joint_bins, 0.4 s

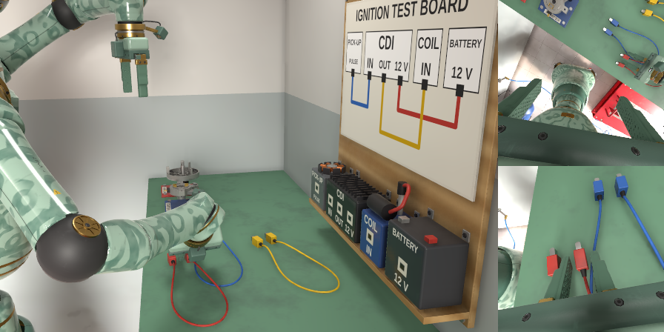R joints 29 54 -42 101 109 -63 -42, 448 -207 820, 16 69 -71, 98 -22 1, 28. L joints 132 12 -96 92 -92 110 -137, 412 -1 1177, 0 0 -100, 0 -100 0, 110. Torso joints 316. Base. Camera 75 -1104 1291, 49 83 -26, 86 -51 -1

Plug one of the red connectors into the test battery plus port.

129 130 128 132 127 128 132 0 128 128 128 128 128 128 128 255 128 128 128 128
